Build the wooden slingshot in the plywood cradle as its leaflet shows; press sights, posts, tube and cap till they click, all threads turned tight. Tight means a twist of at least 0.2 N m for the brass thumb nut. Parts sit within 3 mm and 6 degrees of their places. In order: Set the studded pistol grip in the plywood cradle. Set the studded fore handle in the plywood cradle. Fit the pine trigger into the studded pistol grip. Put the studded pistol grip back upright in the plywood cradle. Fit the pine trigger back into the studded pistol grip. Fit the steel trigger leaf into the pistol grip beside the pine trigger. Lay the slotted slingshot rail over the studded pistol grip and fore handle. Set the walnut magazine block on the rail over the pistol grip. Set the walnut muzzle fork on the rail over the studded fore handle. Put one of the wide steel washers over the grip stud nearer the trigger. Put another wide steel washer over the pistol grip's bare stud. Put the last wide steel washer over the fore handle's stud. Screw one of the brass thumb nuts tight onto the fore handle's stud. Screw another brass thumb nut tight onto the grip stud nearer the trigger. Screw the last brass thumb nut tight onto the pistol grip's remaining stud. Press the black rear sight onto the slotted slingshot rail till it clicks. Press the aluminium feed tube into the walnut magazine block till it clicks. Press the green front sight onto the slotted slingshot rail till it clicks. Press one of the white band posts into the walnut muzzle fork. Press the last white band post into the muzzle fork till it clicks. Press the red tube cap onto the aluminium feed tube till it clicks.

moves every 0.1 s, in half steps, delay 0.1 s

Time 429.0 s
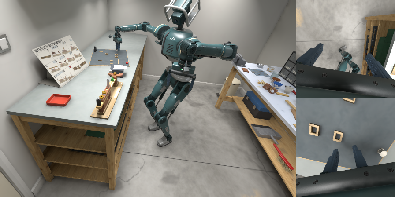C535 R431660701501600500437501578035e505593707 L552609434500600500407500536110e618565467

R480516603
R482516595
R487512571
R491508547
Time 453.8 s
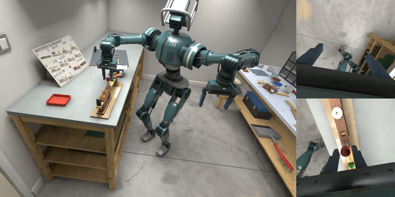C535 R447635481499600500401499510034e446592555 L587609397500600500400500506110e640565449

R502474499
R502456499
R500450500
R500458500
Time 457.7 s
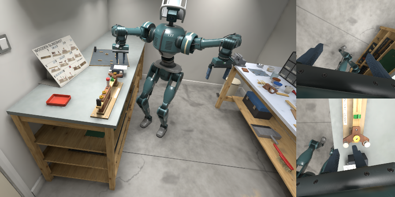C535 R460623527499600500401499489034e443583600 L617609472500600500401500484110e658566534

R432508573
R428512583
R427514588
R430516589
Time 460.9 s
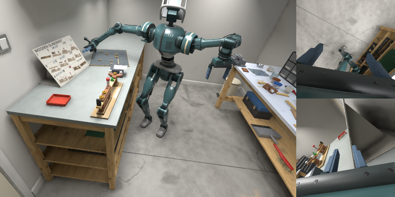C535 R364644620482504402414548518034e436600676 L617609472500600500401500484110e658565534

R482496501492504498500e492512475
hold
R500498500
hold
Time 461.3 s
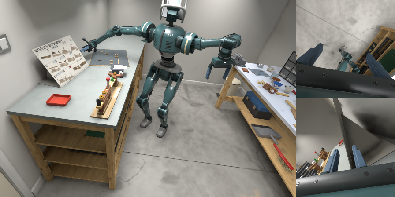C535 R361643620480500402415550518034e435602673 L617609472500600500401500484110e658565534

hold
R499500494
R497500483
R496500470500498500500
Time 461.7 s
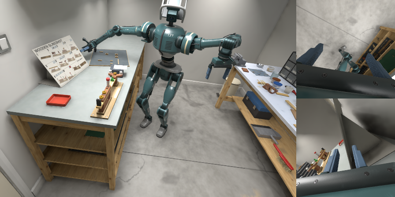C535 R361643619480500402415550518034e435602672 L617609472500600500401500484110e658565534

R494500462
R492500460499498498500
R491500458
R491500458
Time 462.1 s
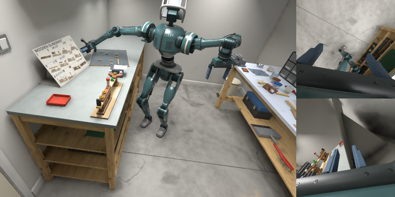C535 R359643610481500402415551516034e433604668 L617609472500600500401500484110e658565534

R492498460
R495498468
R496500477
hold
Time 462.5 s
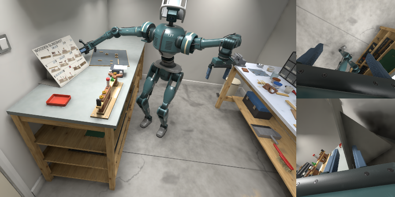C535 R358643603481500402415551516034e433605664 L617609472500600500401500484110e658565534

hold
hold
R500500500500500500495
hold
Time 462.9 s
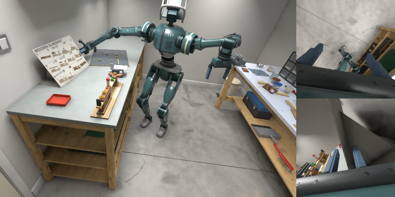C535 R358643603481500402415551516029e433605664 L617609472500600500401500484110e658565534

R500500500500500500495
hold
R500500500500500500495
hold
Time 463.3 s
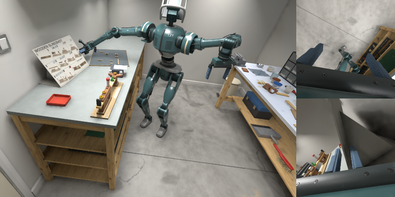C535 R358643603481500402415551516019e433605664 L617609472500600500401500484110e658565534

R500500500500500500495
hold
R500500500500500500496
hold
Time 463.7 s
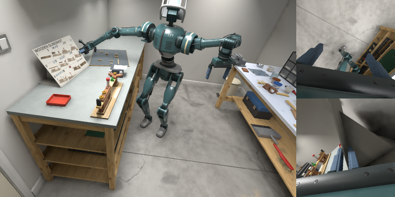C535 R358643603481500402415551516009e433605664 L617609472500600500401500484110e658565534

R500500500500500500497
hold
R500500500500500500497
hold
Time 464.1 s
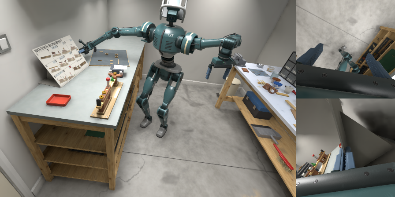C535 R358643603481500402415550517003e433605664 L617609472500600500401500484110e658565534

hold
R500500500500500500504
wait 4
R509500495
R520500486500502500500
R530500480500504500500
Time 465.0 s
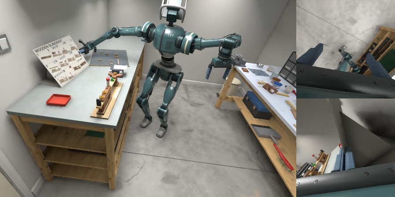C535 R359643603480500402415550517003e433602667 L617609472500600500401500484110e658565534

R535498477
R537498476500500500500
R538498477498502501500
R538498477
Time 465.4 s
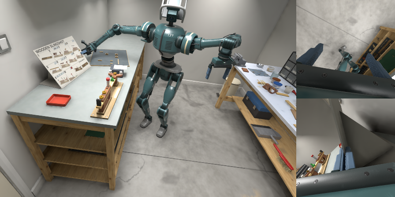C535 R366643598477501403416550521003e436598675 L617609472500600500401500484110e658565534

R536498478497500499500
R536498478497500499500
R537498480498502501500
R537498480498502501500
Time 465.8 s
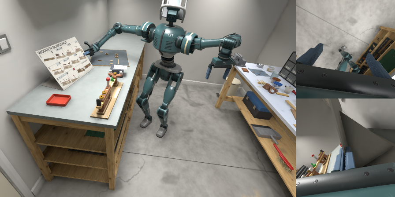C535 R373643594474501403417550522003e438597680 L617609472500600500401500484110e658565534

R537498480
R537498480497500499500
R537498480
R537498480498502501500
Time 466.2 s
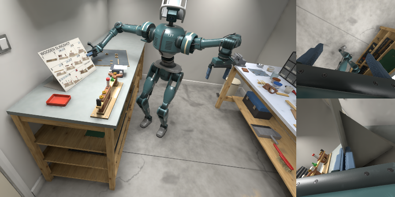C535 R381643589472501404417550524003e439596683 L617609472500600500401500484110e658565534

R538498482
R533498485
R527500486
R514500492497500499500
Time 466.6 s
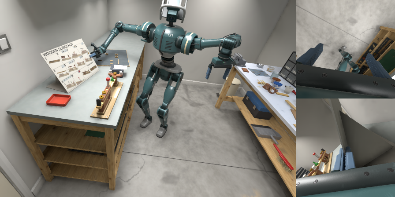C535 R388643586471501404417550526003e440595685 L617609472500600500401500484110e658565534

hold
hold
R500500500498500501533
hold
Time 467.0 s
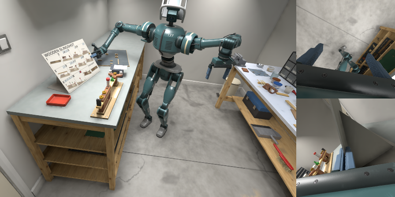C535 R389643585471501404417550526003e440595685 L618609472500600500401500484110e658565534

hold
hold
hold
hold
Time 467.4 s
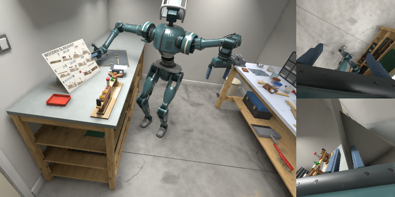C535 R389643585471500404417550525036e440595684 L617609472500600500401500484110e658565534

R501500502
R504500514
R509498530
R516496551
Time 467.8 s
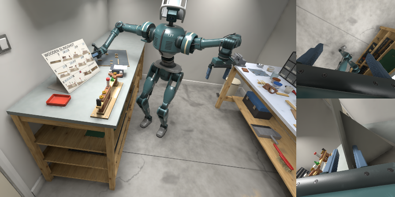C535 R390643587471500404417550525036e441594686 L617609472500600500401500484110e658565534

R522490568
R523476577e548484560 Le499500498
R523460573
R518442557
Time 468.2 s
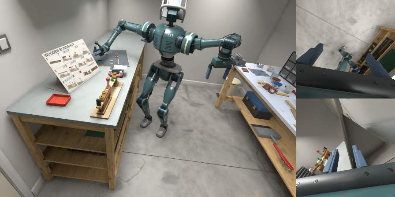C535 R394639601471500404417550525036e451591698 L617609472500600500401500484110e658565534

R512436539500498500500
R508444521
R504460511
R502478503
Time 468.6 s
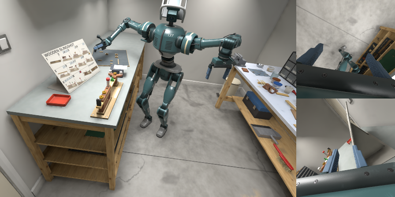C535 R397627609471500404417550525036e459586705 L618609472500600500401500484110e658566534

hold
hold
hold
hold
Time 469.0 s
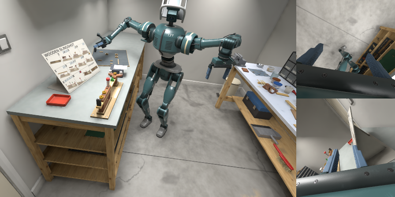C535 R397626609471500404417550525036e459586706 L617609472500600500401500484110e658566534

hold
hold
hold
hold
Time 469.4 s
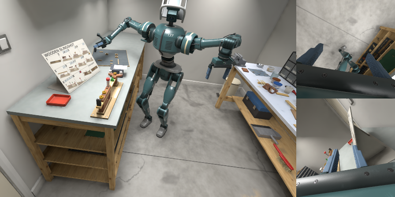C535 R397626609471500404417550525036e459586706 L617609472500600500401500484110e658566534

hold
hold
hold
hold
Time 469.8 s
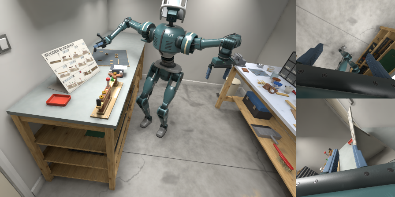C535 R397626609471500404417550525036e459586706 L617609472500600500401500484110e658566534

done
